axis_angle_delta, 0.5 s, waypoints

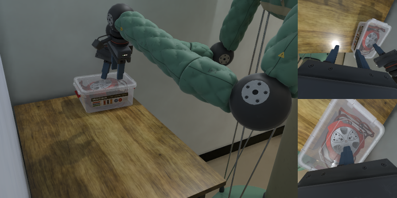R 756 -251 881, 27 22 -94, 91 -37 17, 0. L 689 -32 985, 9 -28 -95, 35 -89 30, 51. Camera 657 898 1326, -8 -90 -44, -100 8 3

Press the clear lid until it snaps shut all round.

right position: -0.1 0.1 -0.2; rotation: 0.20 0.97 0.15 0.6; gripper: 0.2
left position: 0.0 -0.1 0.0
